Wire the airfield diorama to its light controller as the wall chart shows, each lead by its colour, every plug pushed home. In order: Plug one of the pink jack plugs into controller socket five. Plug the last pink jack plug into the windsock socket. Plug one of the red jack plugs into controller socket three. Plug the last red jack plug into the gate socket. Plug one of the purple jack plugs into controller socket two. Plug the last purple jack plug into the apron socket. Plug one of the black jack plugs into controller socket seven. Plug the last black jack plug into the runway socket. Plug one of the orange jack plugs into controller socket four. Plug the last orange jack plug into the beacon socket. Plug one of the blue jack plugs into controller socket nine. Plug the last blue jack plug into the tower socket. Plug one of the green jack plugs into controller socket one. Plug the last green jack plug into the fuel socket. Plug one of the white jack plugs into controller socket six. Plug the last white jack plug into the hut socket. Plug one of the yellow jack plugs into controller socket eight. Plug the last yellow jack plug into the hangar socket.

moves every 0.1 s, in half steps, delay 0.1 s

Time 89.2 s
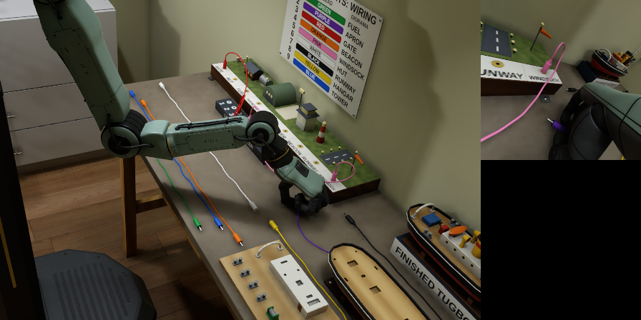C537 R560727510503600499595497470006t522538628i524574630m508552590r487548580e444690525

Ri500496501
Rt500501501i500496501
Rt500503500i500495500
Rt500504500i501495500
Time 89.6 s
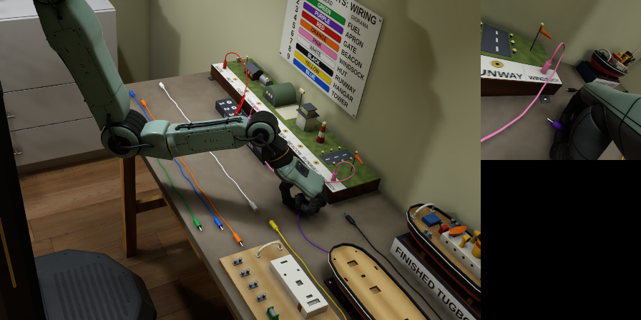C537 R560727510503600499595496470001t523540629i525569630m508552590r487548580e444690525

Rt500502499i500498499
Rt501508496i502492496m500500497r500500497
Rt502515492i503487492m500499496r500500496
Rt502517491i503485491
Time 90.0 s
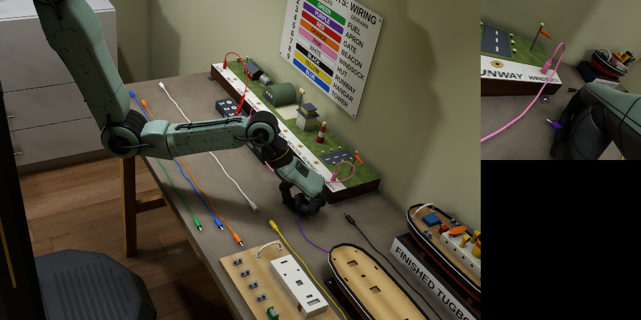C537 R560727510503600499595497470000t522542628i525567630m508552589r487548579e444690525

Rt502517492i501484491m500500496r500500496
R500496500m500500496
R500486500m500500496r500500497
R500474500t504516492m500500496r500501497
